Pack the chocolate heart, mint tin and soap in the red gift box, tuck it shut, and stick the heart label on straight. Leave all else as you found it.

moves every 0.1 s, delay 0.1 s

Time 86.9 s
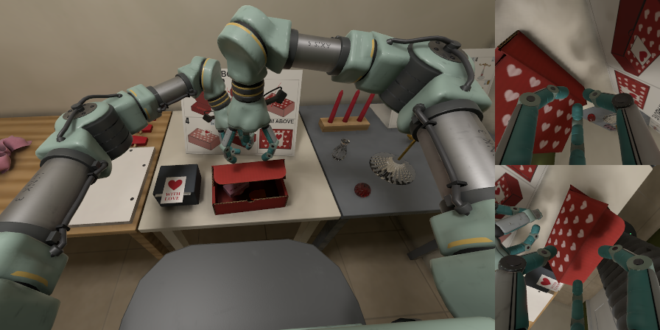C549 R502588338501600500511500401071t500456646i538522646m462522646e570537326 L498612368540591485502516599018t500516644i519489644m488493644e432560320

Lt500506502i500500502m493496503
L500504497t500503502i500500502
R500501500 L500515495
R500503500 L500526492500499500500
R501505500 L500530491
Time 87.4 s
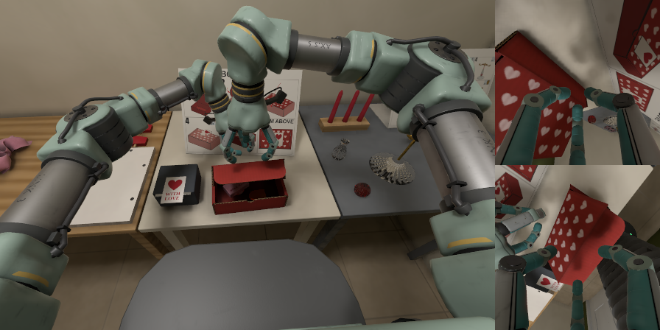C549 R502588338500600500511500401071t500456646i538522646m462522646e570537327 L498616368539591485502515599026t500521647i518489647m482490646e432561320

R501505500500499500500 L501528490
R501504500 L501522491
R501506497500499501500 L501515491
R502513492 L500507494
R502520487
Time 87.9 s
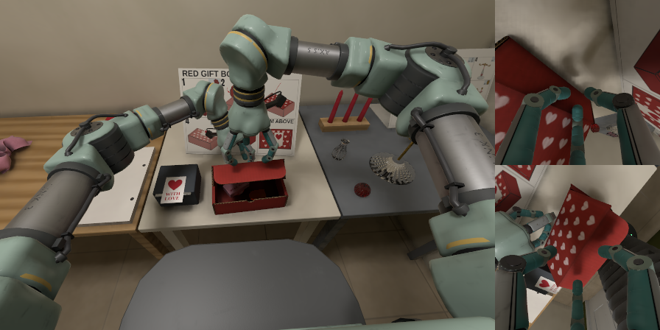C549 R502591338500600500512500401071t500456646i538522646m462522646e571539327 L499626364540591486501515599026t500521647i518489647m482490646e430569319

R502526486
R501528487
R501530490
R501530494502500500500e501526501
R501528497507500500500i500498500
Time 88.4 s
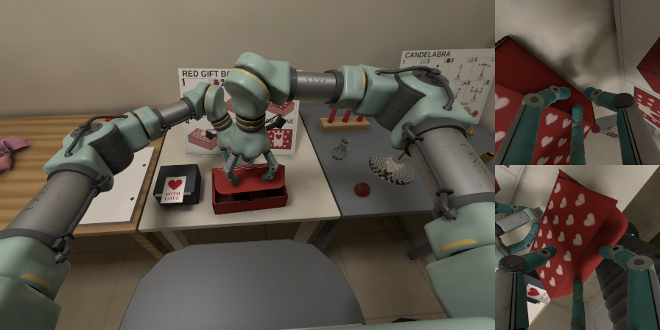C549 R503603333499600500512500401072t500456646i538523646m463523646e572548327 L499627364540591486501515599026t500521647i518490647m482490646e429569319

R500525497512500501500
R500522498513500502500m499497501
R499518498512500502500
R500516498509500501500i500497501m499496501 Li500498500
R499512497507500501500m499495500
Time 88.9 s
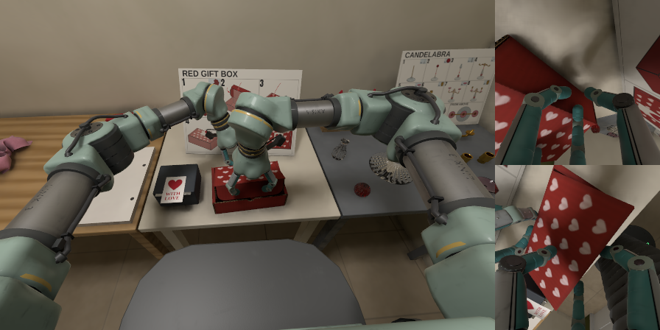C549 R503613332498599515512515402073t500456646i538524646m462525647e574556327 L499627364540591486501515599026t500521647i519491647m482491646e429569319

R500511497 Lm500498501
R500509496i499496500m499495500 Li500497500
R501509494i499496500m499495500
R500508493500500500500m499495500 Li499496500
R500507494495500499500
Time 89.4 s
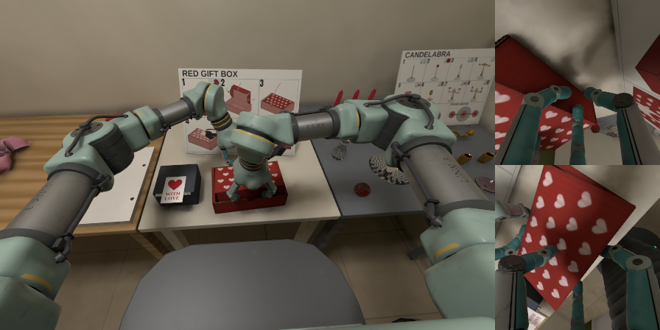C549 R503618330497598519512519403073t500455647i538522647m462522647e574559327 L499627364540591486501515599026t500521647i519491646m482490647e429569319

R500506495491500498500 Lm499498501
R500506496487500498500t500503500i499498499 Li499496500m499498500
R500506497487500498500i499499499 L496495498i500496501
R500506498488500499500t500504500m500498500 L485484499
R500505499492500499500t500505500 L470473499
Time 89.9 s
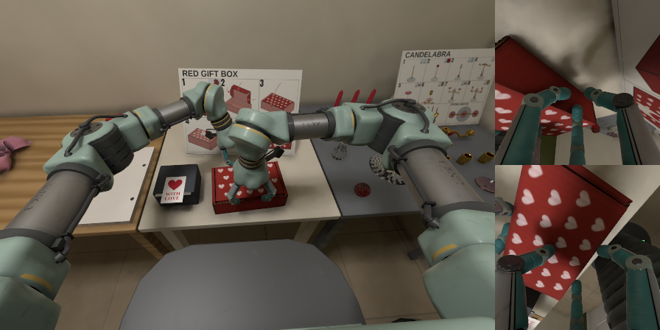C549 R503621329499600506513506401072t500454647i538520646m461520647e574561327 L498626364540591486501515599027t500521647i518489646m481489647e429569319

R500505499495500499500i500501500 L455466496m500501500
Rt500504500i500502500m501500500 L446469488498495498500i500501500
Rt500504500i500502501 L444476477492484493500i500503500
R500501498m501501500 L445484466485472488500
R501492498i500502501 L447490457480463483500
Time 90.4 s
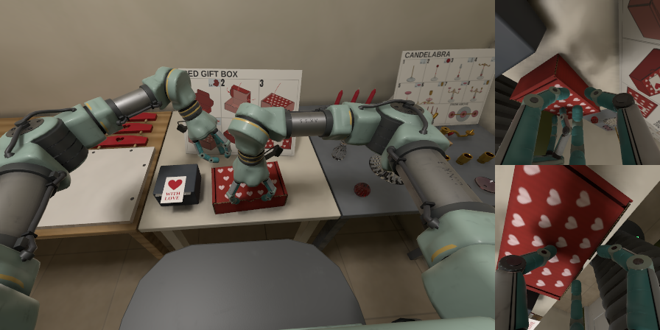C549 R503621329499600501513501401071t500456647i538520646m461520646e573562327 L478614360545588486491520598027t500521647i518488647m481489647e411563314

R503484500497502501500t500506500i495499501m505499500 L448492452478459481500
R506479505493506504500t500505500 L449493449477457480500
R510481509489511506500t500505500m505498500 L451492448477457481500
R513485512486513508500t500505500i495497500m505498500 L452493448476457481500
R514487513485514509500t500505500i495497500 L453495450476457480500
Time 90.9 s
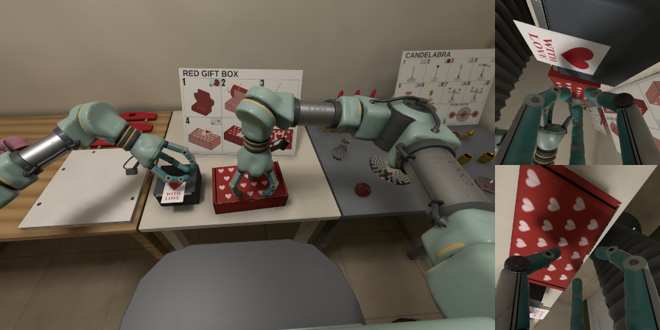C549 R505615331495600492504492400060t500463647i533519647m466519647e577560326 L456610339574568499448557564026t500521647i518490647m481489647e378576284

R514488514485515509500t500505500i495497500m504498500 L455501454476458479500
R514488514485515509500t500505500i495497500m504498500 L460511459475460477500
R514488514486514509500t500505500i495497500m504498500 L466530468472465474500
R515489514486514509500t500505500i495497500m504498500 L474539478474472474500
R514489514485514509500t500505500i495497500m504498500 L484531489483483482500
